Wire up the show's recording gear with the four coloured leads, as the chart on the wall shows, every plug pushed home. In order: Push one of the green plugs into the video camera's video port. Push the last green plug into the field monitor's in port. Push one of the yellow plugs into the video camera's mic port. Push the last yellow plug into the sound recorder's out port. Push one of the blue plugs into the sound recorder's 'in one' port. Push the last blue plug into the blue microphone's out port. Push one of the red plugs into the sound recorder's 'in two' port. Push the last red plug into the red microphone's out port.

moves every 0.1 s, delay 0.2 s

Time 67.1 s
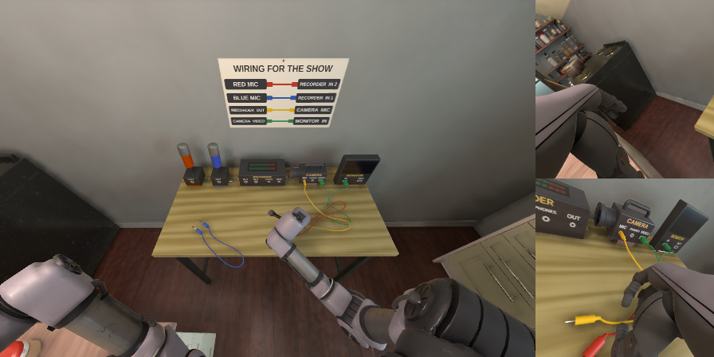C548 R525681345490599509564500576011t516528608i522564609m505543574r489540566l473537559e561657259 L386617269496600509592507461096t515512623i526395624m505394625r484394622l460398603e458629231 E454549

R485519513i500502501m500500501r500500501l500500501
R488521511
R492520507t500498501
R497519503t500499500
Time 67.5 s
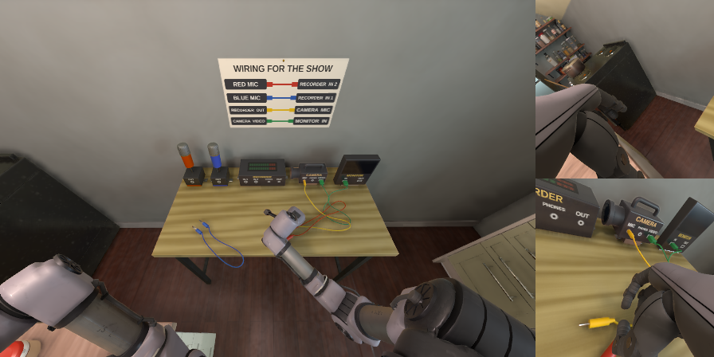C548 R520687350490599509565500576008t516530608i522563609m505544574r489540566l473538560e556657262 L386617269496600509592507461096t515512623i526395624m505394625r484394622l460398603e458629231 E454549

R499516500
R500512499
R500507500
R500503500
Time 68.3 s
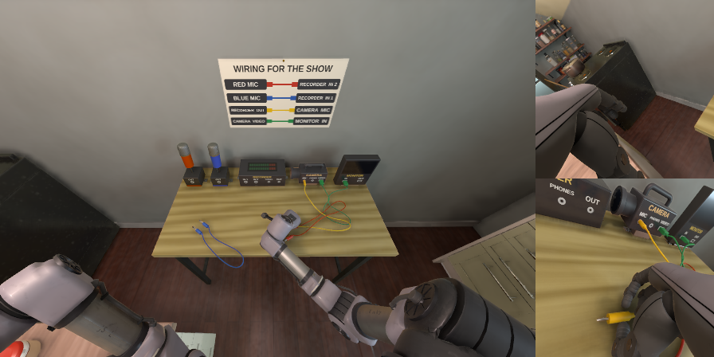C548 R518695351489599509564500576009t516529608i522564609m505543574r489540566l473538560e556657261 L386617269496600509592507461096t515512623i526395624m505394625r484394622l460398603e458629231 E454549

Rt500504501i500496501
hold
Ri500495500
Rt500503500i500495500
Ri500495500
Rt500499500i500499499
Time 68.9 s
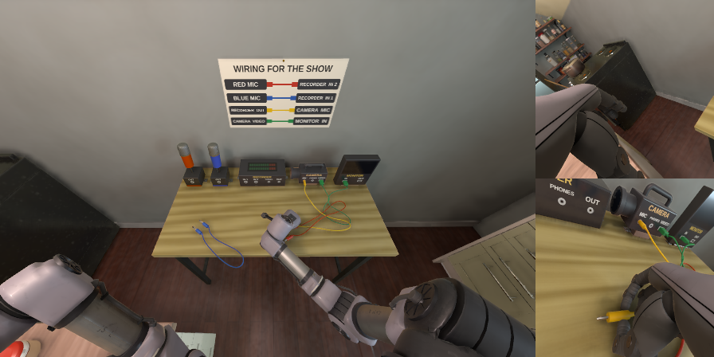C548 R518695351489599509564500576003t516533608i522559610m505543574r489540566l473538560e556657261 L386617269496600509592507461096t515512623i526395624m505394625r484394622l460398603e458629231 E454549

Rt501503498i500496497m500500498r500500498l500500498
Rt501508496i499492495m500500497r500500497
Rt501509496m500500497r500500497l500500497
Rt501510497i500491496m500500497r500500497
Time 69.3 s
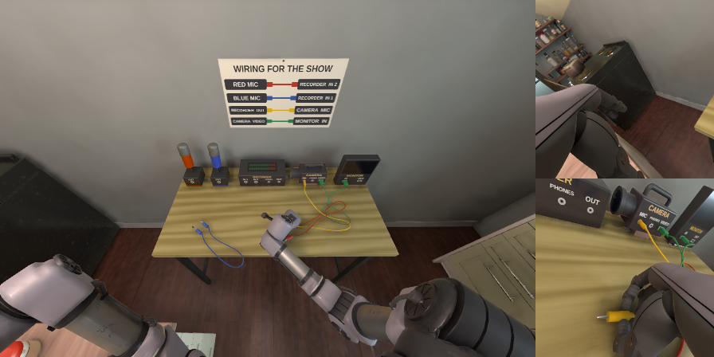C548 R518695351489599509564500576002t516533607i522557609m505543573r489540565l473538559e556657261 L386617269496600509592507461096t515512623i526395624m505394625r484394622l460398603e458629231 E454549

R501497500m500500497r500500497l500500498
R501493500m500500497r500500497l500500498
R500483502499503502500t501510496i499490495m500500497r500500497l500500498
R500473504497506504500t501507498i499493497m500500497r500501497l500500498
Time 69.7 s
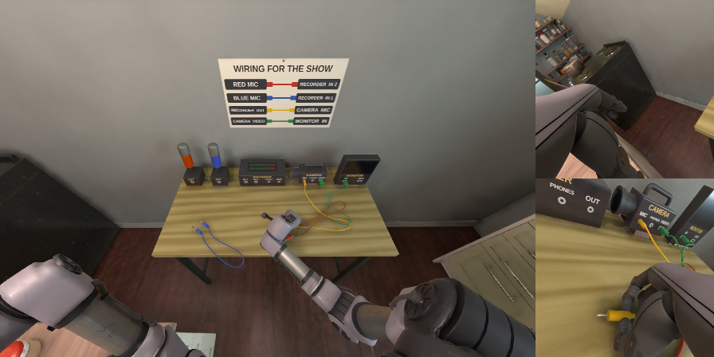C548 R519695350489599509564500576000t515535607i522556609m505544569r489540561l473538556e556657261 L386617269496600509592507461096t515512623i526395624m505394625r484394622l460398603e458629231 E454549

R502466507496511506500t501505498i499494497m500500497r500501497l500501498
R505467510495514508500t502504498i500495497m500500497l500501498
R510476513494516509500t502506498i500494497r500501499l500501498
R515485515493516509500t502507497i500493496m500501498
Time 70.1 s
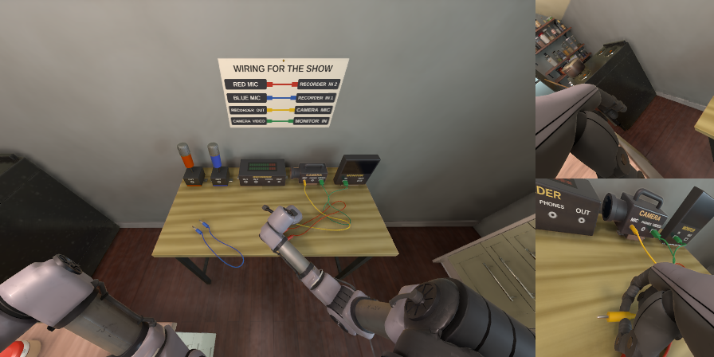C548 R519684352484598507572507569000t515534608i522555610m505544565r488541557l473538553e556656269 L386617269496600509592507461096t515512623i526395624m505394625r484394622l460398603e458629231 E454549

R518492516493516509500i499494497r500501499l500501499
R519495517494517509500t501505498i500495497m500501499r500501499
R519496517494516509500l500501499
R518497515494514508500i500496498
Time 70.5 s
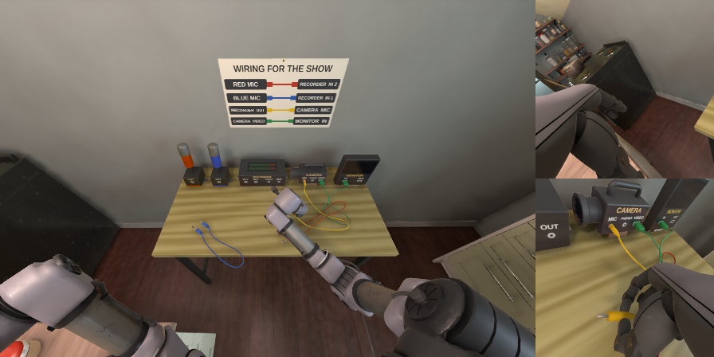C548 R524678358472596503584523549001t515534608i522555609m505545563r488542556l472539551e564651283 L386617269496600509592507461096t515512623i526395624m505394625r484394622l460398603e458629231 E454549

R514497511495511507500i499495497
R509498507497508504500
R504499503499504502500
Ri500496498
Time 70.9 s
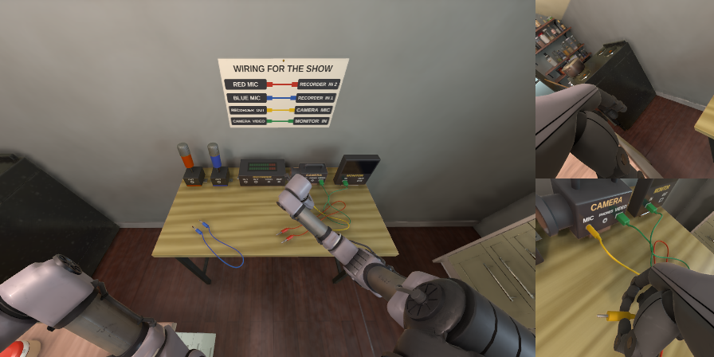C548 R531677364462592503588535530001t515534608i522556609m505545563r488543556l472540551e574646291 L386617269496600509592507461096t515512623i526395624m505394625r484394622l460398603e458629231 E454549

hold
hold
hold
B506506500
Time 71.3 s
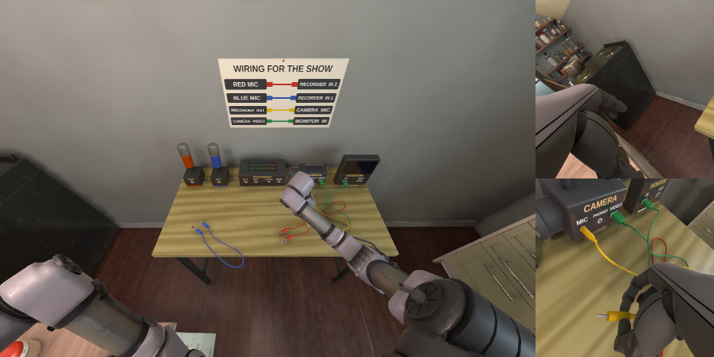C548 R531676364461592503589536528001t515534608i522556610m505545563r488543556l472540551e574646292 L386617269496600509592507461096t515512623i526395624m505394625r484394622l460398603e458629231 E454549

B518515499
B531526499
B539533499
B543536498
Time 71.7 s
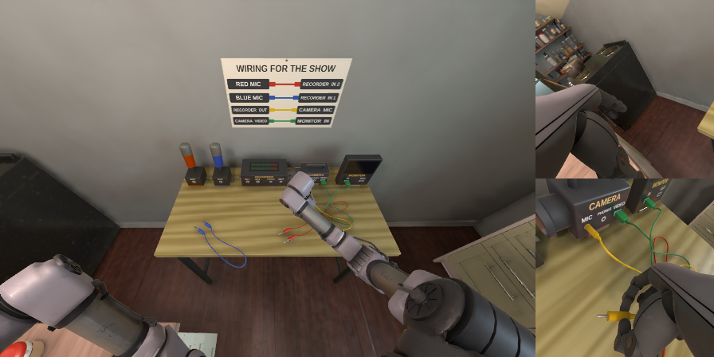C548 R529679365461592503589536528001t515534608i522556610m505545563r488543556l472540551e571648292 L383619270496600509591507460096t515512623i526395624m505394625r484394622l460398603e455631232 E454549

B540534498
B532527499
B520518499
hold
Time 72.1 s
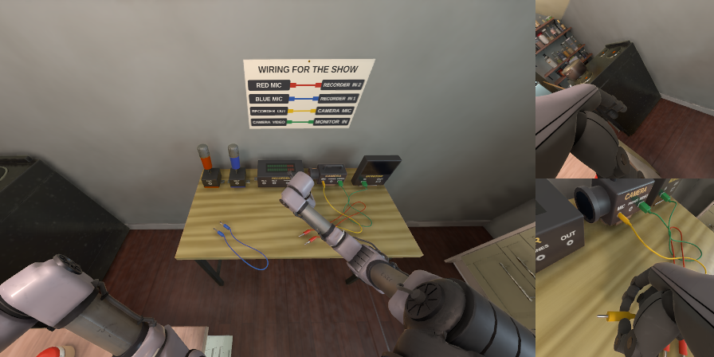C549 R530679363461592503589537529001t515534608i522556610m505545563r488543556l472540551e577648291 L386619267496600509592507461096t515512623i526395624m505394625r484394622l460398603e461631229 E454549

hold
hold
hold
hold
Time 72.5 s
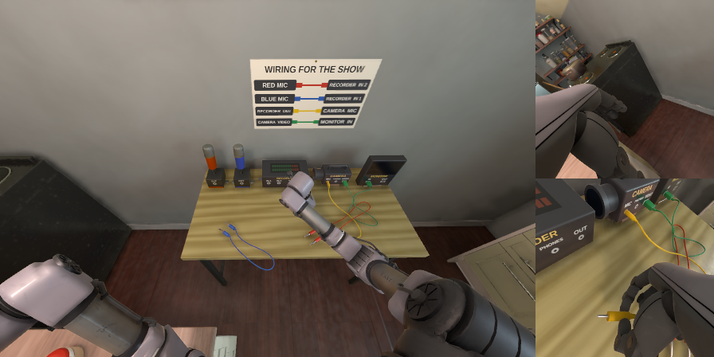C549 R536677364461592503589536528001t515534608i522556610m505545563r488543556l472540551e579646291 L391617268497600509592507461096t515512623i526395624m505394625r484394622l460398603e463629230 E454549

hold
R503500502499502501500
R506500505498505503500
R511499510496509505500
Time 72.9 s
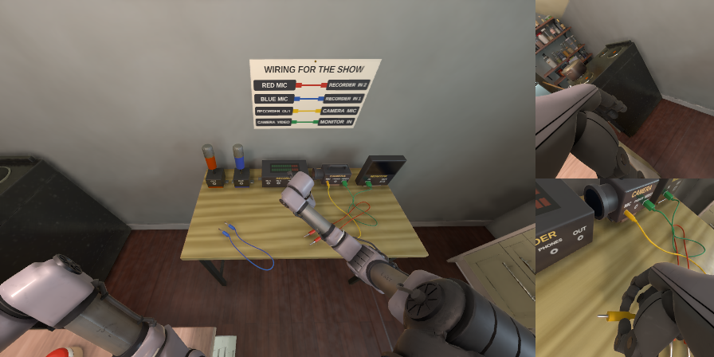C549 R535677364461592503589537527001t515534608i522556610m505545563r488543556l472540551e579646292 L390617268496600509592507461096t515512623i526395624m505394625r484394622l460398603e462629230 E454549

R514499512495513507500
R517499515494515509500
R518499515494516510500t502506498i500494497
R518500515494516510500t502507497i500493496
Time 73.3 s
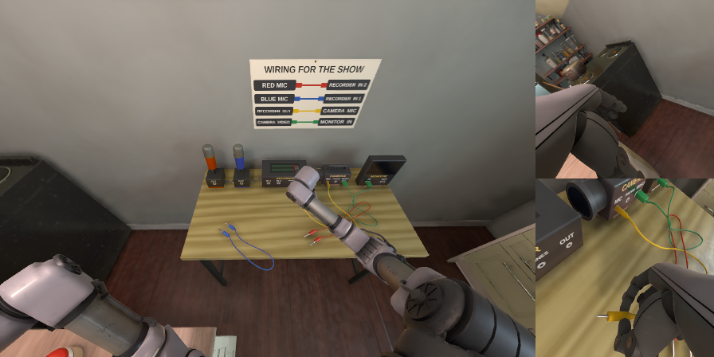C549 R540677369453588504588546510001t515534608i522556610m505545563r488543556l472540551e588639298 L390617268496600509592507461096t515512623i526395624m505394625r484394622l460398603e462629230 E454549

R516503515494516509500t502508497i500492496
R512510514494515509500t501509496i499491495
R508516513494514508500t502510495i499490494
R504517509496511506500
